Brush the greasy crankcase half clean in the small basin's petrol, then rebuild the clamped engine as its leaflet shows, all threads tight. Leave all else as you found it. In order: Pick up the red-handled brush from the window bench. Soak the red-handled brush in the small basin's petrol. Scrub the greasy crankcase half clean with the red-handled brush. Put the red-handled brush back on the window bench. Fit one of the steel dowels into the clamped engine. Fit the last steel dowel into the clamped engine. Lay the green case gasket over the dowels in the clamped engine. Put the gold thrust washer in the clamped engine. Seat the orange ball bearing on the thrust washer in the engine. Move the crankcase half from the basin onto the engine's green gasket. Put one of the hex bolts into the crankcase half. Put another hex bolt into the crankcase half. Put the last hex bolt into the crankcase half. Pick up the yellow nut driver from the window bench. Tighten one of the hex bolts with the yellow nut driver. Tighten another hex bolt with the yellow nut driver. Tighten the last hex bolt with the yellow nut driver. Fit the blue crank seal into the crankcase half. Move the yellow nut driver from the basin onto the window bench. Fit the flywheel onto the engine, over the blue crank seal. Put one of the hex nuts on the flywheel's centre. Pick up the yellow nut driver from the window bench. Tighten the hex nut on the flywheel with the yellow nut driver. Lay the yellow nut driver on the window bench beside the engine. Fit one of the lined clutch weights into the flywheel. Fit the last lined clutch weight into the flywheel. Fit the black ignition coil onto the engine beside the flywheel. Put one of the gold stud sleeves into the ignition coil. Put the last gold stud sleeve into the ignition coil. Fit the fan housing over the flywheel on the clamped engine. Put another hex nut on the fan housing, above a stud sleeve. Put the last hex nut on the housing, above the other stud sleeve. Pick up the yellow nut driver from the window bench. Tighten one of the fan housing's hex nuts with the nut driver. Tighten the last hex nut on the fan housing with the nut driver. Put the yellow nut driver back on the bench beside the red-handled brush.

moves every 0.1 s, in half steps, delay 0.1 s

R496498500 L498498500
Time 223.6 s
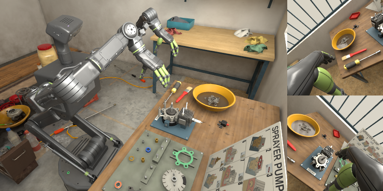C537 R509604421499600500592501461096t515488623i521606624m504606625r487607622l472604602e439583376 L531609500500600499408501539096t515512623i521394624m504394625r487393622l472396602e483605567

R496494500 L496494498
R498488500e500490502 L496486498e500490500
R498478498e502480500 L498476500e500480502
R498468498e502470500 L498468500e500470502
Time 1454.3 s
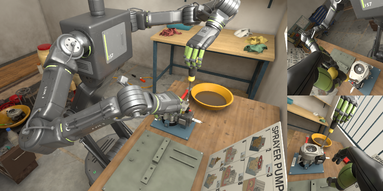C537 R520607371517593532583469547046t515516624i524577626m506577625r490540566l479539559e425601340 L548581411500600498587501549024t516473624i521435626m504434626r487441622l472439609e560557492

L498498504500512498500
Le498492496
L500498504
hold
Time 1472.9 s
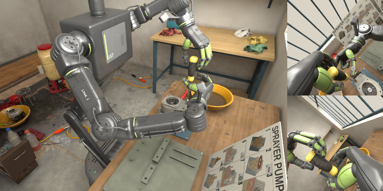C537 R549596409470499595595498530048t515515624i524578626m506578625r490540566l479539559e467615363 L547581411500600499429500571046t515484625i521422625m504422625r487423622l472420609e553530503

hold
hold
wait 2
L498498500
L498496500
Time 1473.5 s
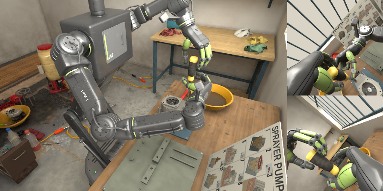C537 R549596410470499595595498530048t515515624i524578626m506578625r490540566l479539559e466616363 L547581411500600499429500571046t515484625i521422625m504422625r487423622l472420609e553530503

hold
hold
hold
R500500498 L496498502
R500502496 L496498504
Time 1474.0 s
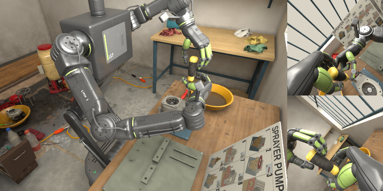C537 R549596410470499595595498530048t515515624i524578626m506578625r490540566l479539559e466616363 L547580410500600499429500571046t515484625i521422625m504422625r487423622l472420609e553530502

R498500496
L498498502
R498498502
hold
Rt500505500i500494500m500495500 Lt500494500i500505500m500505500r500506500l500506500
hold
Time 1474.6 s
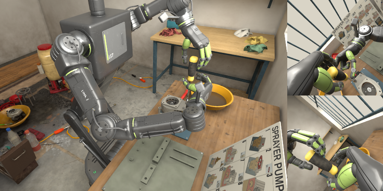C537 R549596410470499595595498530048t515515624i524578626m506578625r490540566l479539559e467616363 L547580411500600499429500571046t515484625i521422625m504422625r487423622l472420609e553530502

Rt500505500i500494500m500495500 Lt500494500i500505500m500505500r500506500l500506500
Rt500504500i500494500m500495500 Lt500495500i500505500m500505500r500506500l500506500
Rt500504500i500494500m500495500 Lt500495500i500505500m500505500r500506500l500506500
Rt500504500i500494500m500495500 Lt500495500i500505500m500505500r500506500l500505500
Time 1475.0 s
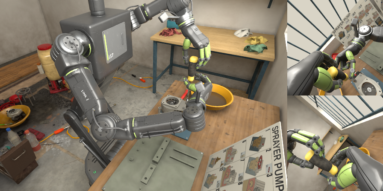C537 R549596410470499595595498530035t515521624i524570626m506572625r490540566l479539559e467616363 L547580410500600499429500571033t515477625i521429625m504429625r487430622l472428609e553530502

Rt500504500i500494500m500495500 Lt500495500i500505500m500505500r500506500l500505500
Rt500504500i500494500m500495500 Lt500499500i500503500m500505500r500506500l500505500
Rt500505500i500499500m500495500 Lt501483495i500507498m500504498r500502500
Rt499500500m500494500 Lt503467487i499515495m500507497
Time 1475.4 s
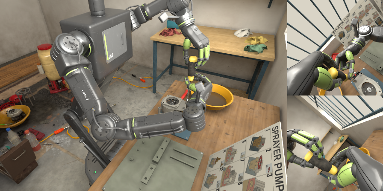C537 R549596410470499595595498530024t515525624i524564626m506565626r490540566l479539559e467616363 L547580410500600499429500571026t515475625i521434626m504434626r487438622l472435609e553530502

Rt500508498i499492498m500496498 Lt505456478i499521491m501510495
Rt502524492i497483495m500489494r500501498l500500498 Lt504460480m501512495
Rt504538484i496477491m499482490r500500497 Lt504460480i499524491m501514494r500501499l500501500
Rt505541481i496475490m499480490r500500497l501500497 Lt503462481m501515494
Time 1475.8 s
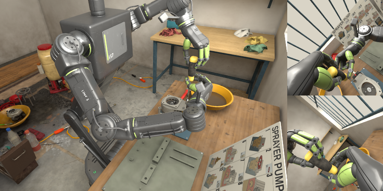C537 R550596409470499596596498530021t515527624i524563626m506564625r490540565l478539559e467616363 L547581410500600499429500571021t516469624i522433625m504432625r487438622l472437609e553530502

Ri496475489m499480490r500500497 Lt503464483i498523492r500501500
Rr500500497l501501498 Lt503465484i498522492m501514495
R496494504500502500500t502542480i490477490m499483492r500500497l501501498 Lt504461480i498524491m500515494
R494494503500516500500r500500497l500500498 L500500504500514500500
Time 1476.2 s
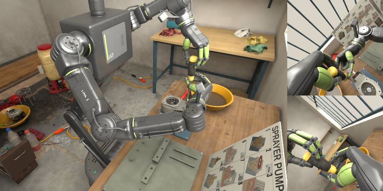C537 R550597409471499596596499529019t518527624i530561626m506560624r490540561l479540556e467616363 L546580410500600499429501571021t516470624i522434625m504433625r487440622l472438609e553530502

R492496503502530498500i492476489l500500498 L500500504500530500500i497523491
R489498505500540498500r500501497l500500498 L498500502500542500500t503461481e510520523
R489500507500546500500 L496500500500548500500
R489500507500546500500t503540480m498482491l500501498 L496500500500546500500
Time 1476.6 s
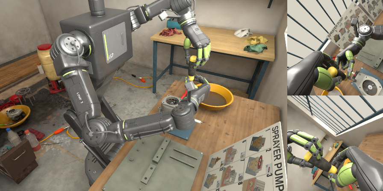C537 R549596409490499600600499510019t516528624i521562626m507561625r490540558l479540553e457620361 L547580411500600500444500583021t518469624i522434625m503434625r487440622l472438609e554533506

R493500509500540500500 L496500500498540500500
R497500510502532500500t503539481r499501499 L496500500498532502500
R499500510502524500500 L496500500498526502500
R499500510500514500500 L494500499500516502500t500461481m502513495
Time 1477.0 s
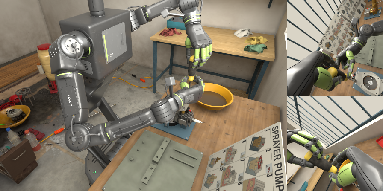C537 R548596408519498598598499481018t516529624i521562626m505561625r490541557l478541551e444623358 L547580411500600500470500595020t519470624i521434625m502434625r487440622l472438609e556538510

Rt503539481r500502499l500501500
hold
L494500499498502500500t499461481
hold
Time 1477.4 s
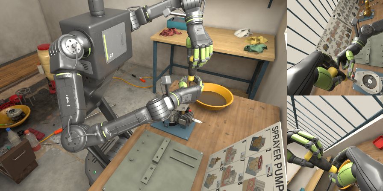C537 R548596408525498597597499475018t516529624i520562626m505561625r490543556l478542551e441623358 L547580411500600500476500597020t519470624i521434625m503435625r487440622l472438609e557539510

Rt502539481
R503500510500504500500e500494496 L494500499500504500500t498461481
R501502510500512500500 L494500499500512500500
R501502510498520502500 L492500499500520502500
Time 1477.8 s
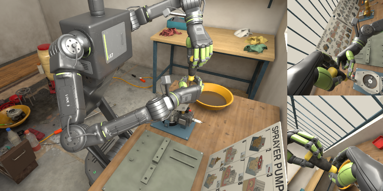C537 R548596408526498596596500474018t516529624i520562626m505561625r490543556l478542551e441622357 L547580411501600500477500597020t518470624i521434625m503434625r487440622l472438609e557539510

R499502510498526502500t501539481 L492500499498526502500
R499502512500528500500e483518512 L492498499498530500500t497461481
R501502512500528498500 L494498499500528500500
R503502510500524500500t500538482i499475489 L494500499500526502500
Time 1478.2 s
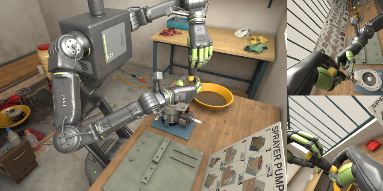C537 R548596409543498590591500457017t515530623i520563626m505562625r490543555l478542551e436621355 L547580411501600500495500600020t518470624i521435625m503435625r487440622l472438609e558543510

R505500509500516500500 L494498499498518502500t497462481m502514494
R505500509t499536483i496476490m500481489 Li498518493m503515494
Rt498538482i491480492m500482490
hold
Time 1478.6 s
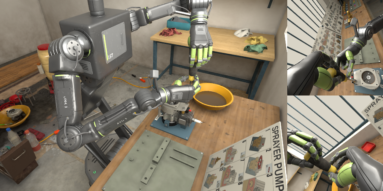C537 R548596408550498587587501450015t516530623i526561626m502560624r490543556l478542551e435628362 L547580411500600500504500600018t517469624i521438624m503434625r487440622l472438609e559545510

Ri495477490
R507500513498490498500 L492500499500492500500e496486496
R507500513498478498500 L492500499500480500500
R507496509500476498500i490479491m503488493e522440444 L494500497500478502500
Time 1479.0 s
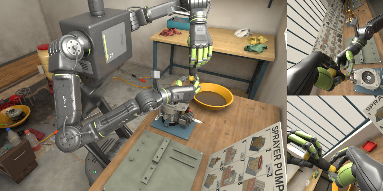C537 R548597409545499589589501455013t518530623i531561626m503555622r490543555l478542551e435626360 L547580411501600500498500600018t516470624i520439624m503434625r487440622l472438609e558544510

R507496509500478498500t496538482i489478490m502493496e525472476 L496498498498478502500
R505492511498482496500e520496498 L494500499498484500500
R501490512i489475489e514502505
Re508502505
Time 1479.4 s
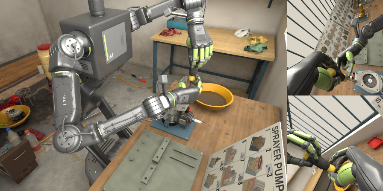C537 R549597408533499595595502467013t520530623i532561626m504554622r490543555l478542551e438618352 L547580411501600499483501599018t514469624i520439624m503433626r487440622l472438609e557540511

L494500499500502502500t500462481i500516493m502517492
Rt494536482i496472488
Rt496535483i497473488 L494500499t500464483i499515494m501516493
Rt496518494i499487496m501496499 Lt499482494i499507498m501508497
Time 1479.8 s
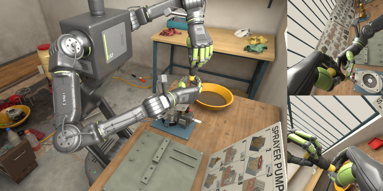C537 R548597408533499594594500467013t519531623i523563626m504555622r490543555l478542551e438618352 L547580411500600499483501599018t514469624i522440624m504433625r487440622l472438609e557540511

Rt499500500i498501500m500501500 Lt500501500i499499500m500500501
Rt499498500i497503500m499503500 Lt500502500i500497500m500498500r500497500l500497500
Rt499497500i498504500m499505501 Lt500503499i500495500m500495500r500495500l500495500
Rt498489500i499510499m500514502r500498502l500499502 Lt501510499i500487501m500488499r500490500l500488501
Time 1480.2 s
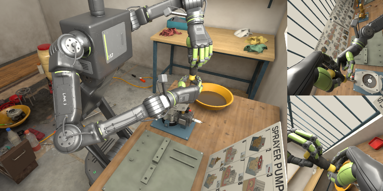C537 R549597409532499595595500468017t520529624i523566626m503557622r490543555l478542551e439618352 L547580411500600499484501599024t514473624i521438624m503431626r487438622l472436609e557540510

Rt497487500i500513498m500521502r500499504l500499503 Lt501514500i500487501m501491500r500485500l500487500
Rt497491500i501509499m503521501r500498507l501498505 Lt501509501m501496500r500489500l500489500
Ri501502500m503508501l501499503 Lt501503501r500494500
Rt498500501m502499501r500500504l501498503 Lt500499500i500498500l501498500
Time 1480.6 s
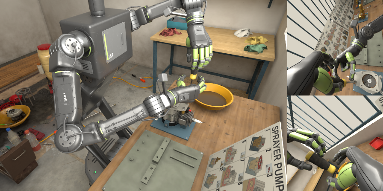C537 R549596410532499595595500468047t517517624i523578625m505580624r490541561l478540555e439618352 L546580411500600499484501599047t515485624i521424625m504422626r487423622l472421609e557540510

Rr500500502l501499503
R502498500500490500500r500500502 L500498502500494500500t500499500
R504498500500474500500r500500502l500500502 L500498502500486500500
R504496502500466498500r500500502 L500498502500482500500
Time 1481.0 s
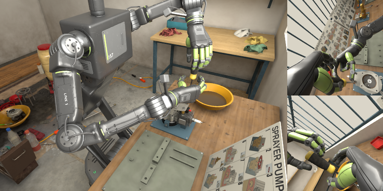C537 R549596409527499596596500473044t515517625i523576625m506576625r490541565l479539558e440618353 L547580411500600499481501598047t515484624i521423625m504422626r487423622l473420609e557540510

R502496500500464498500r500499501 L500498502500482500500
R502496500500462500500 L500498500500480500500
R504496500500462500500 L500498500500480500500
R504496502500464500500 L502498502500482498500
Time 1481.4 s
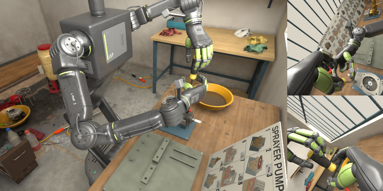C537 R549596409499498600600499501044t515517625i523576625m506576625r490540566l479539559e450620357 L547580410499600499466501594046t515484624i521423625m504422626r487423622l473420609e556538509

R504498502500464500500 L502498502500482498500
R502498502500474498500 L500498502500486500500
R498496502500488498500
hold
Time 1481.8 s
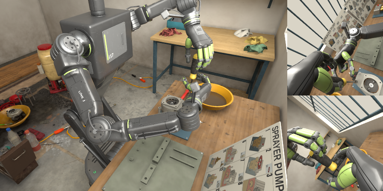C537 R549596410477498597597498523044t515517625i523576625m506576625r490540566l479539559e462616360 L548581411500600499456501590046t515484624i521423625m504422626r487423622l473420609e556536508

hold
hold
L498498500
Rt500499500i500501500m500501500 Lt500501500i500498500m500499500r500498500l500498500
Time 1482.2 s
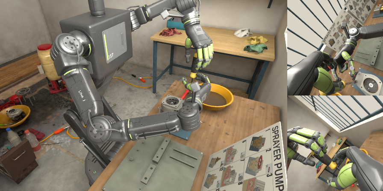C537 R549596410476498597597498524044t515517625i523576625m506576625r490540566l479539559e463616360 L548580411500600499456501590046t515484624i521423625m504422626r487423622l473420609e556536508

R500498498t500497500i500503500m500503500 Lt500506500i500494500m500494500r500493500l500494500
R500498496 Ll500495500
R504496498494500503500 Ll500497500
R512494503485500509500 Lm500499500
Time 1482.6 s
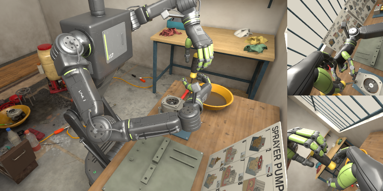C537 R550596409476499597597499524049t515515625i523579625m506579625r490540566l479539559e463616360 L548581410500600499456501590057t515489624i521418625m504417626r487416622l473415609e556536508

R518494504481500512500
R520494504478502514500
R515494508481502510500
R509496513487500507500
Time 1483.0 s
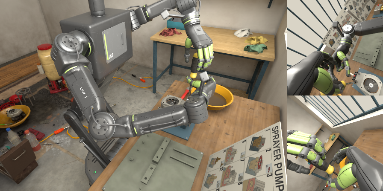C537 R554596410476510597597511522050t515515625i523579625m506579625r490540566l479539559e467610357 L548581410500600499456501590058t515490624i521417625m504417626r487416622l473414609e556536508

R500498520
R494500523498500502500
R492502521
R494500517
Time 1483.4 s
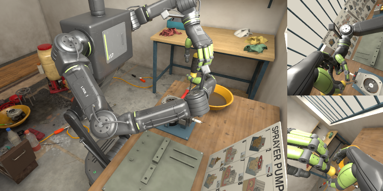C537 R554596414476514596596515522050t515515625i523579625m506579625r490540566l479539559e469608357 L548581410500600499456501590058t515490624i521417625m504417626r487416622l473414609e556536508

R495498512
hold
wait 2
R496498502
R494498503
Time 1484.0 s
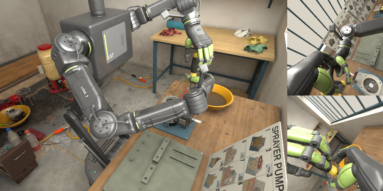C537 R553596416476514596596515522050t515515625i523579625m506579625r490540566l479539559e468608357 L548581410500600499456501590058t515490624i521417625m504417626r487416622l473414609e556536508

hold
hold
hold
Rt500506500i500495500m500495500
hold
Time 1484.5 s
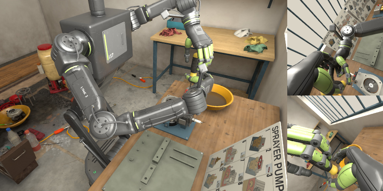C537 R553596416476514596596515522049t515515625i523579625m506579625r490540566l479539559e468609357 L548581410500600499456501590058t515490624i521417625m504417626r487416622l473414609e556536508

Rt500506500i500495500m500495500
Rt500505500i500495500m500495500
Rt500505500i500495500m500495500
Rt500505500i500495500m500495500
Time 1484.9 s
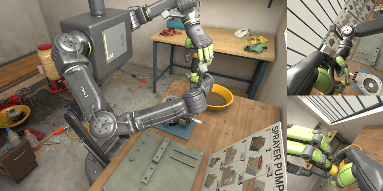C537 R553596416476514596596515522034t515522625i523572625m506572625r490540566l479539559e468609357 L548581410500600499456501590058t515490624i521417625m504417626r487416622l473414609e556536508

Rt500505500i500495500m500495500
Rt500505500i500495500m500495500
Rt500506500i500495500m500495500
Rt500501500i500497500m500499500
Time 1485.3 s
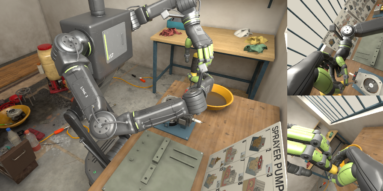C537 R553596416476514596596515522024t515527625i523566626m506566626r490540566l479539559e468609357 L548581410500600499456501590058t515490624i521417625m504417626r487416622l473414609e556536508

Rt501512497i500496499m500495498r500500499l500500499
Rt502522492i499491497m500491496r500500497l501500498
Rt503530488i498487495m500487494l501500497
Rt502528489r500500497
Rt502528489i498485495m499485494r500500497l501500497
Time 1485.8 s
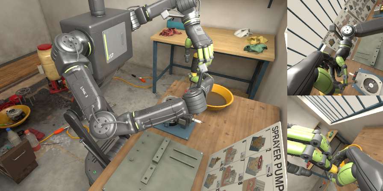C537 R553596416476514596596515522021t516530624i524565625m506565625r490540564l479539557e468609357 L548581410500600499456501590058t515490624i521417625m504417626r487416622l473414609e556536508

Rr500500497
Rr500500497l500500498
Rr500500497l500500498
hold
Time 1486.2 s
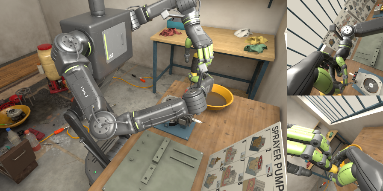C537 R553596416476514596596515522020t515530624i523565625m506565625r490540560l479539554e468609357 L548581410500600499456501590058t515490624i521417625m504417626r487416622l473414609e556536508

R496496500502500498500
R494496495504500496500r500501498l500501499
R491496491509500495500
R489496489513500491500
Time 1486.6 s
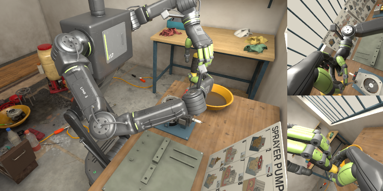C537 R553596415476512596597513522020t515530624i523565625m506565625r490540558l479539552e467609357 L548581410500600499456501590058t515490624i521417625m504417626r487416622l473414609e556536508

R488498485515500489500r499502499l500501499
R486500482515500489500
R486500484515500491500
R489498487513500493500
